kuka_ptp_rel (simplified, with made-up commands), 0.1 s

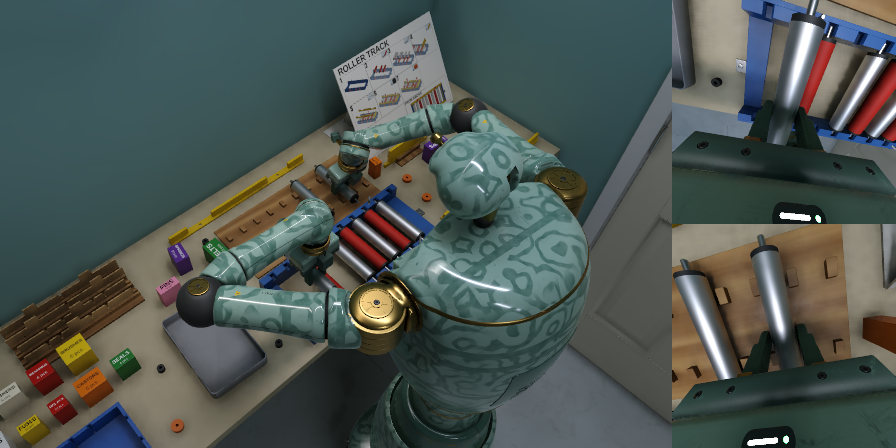R joints 93 16 -111 73 -120 70 -141, 590 -83 876, 25 3 -97, 10 -100 0, 36. L joints 95 52 -96 137 117 -104 124, 330 187 976, 0 0 -100, 12 -99 0, 31. Torso joints 337. Base. Camera -296 609 2134, 49 -38 -79, -59 -80 1

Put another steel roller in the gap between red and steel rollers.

R: PTP_REL {A1 0.03, A2 0.03, A3 -0.01, A4 0.10, A5 -0.01, A6 0.03, A7 0.03}
R: GRIP(0.1)
L: GRIP(0.1)
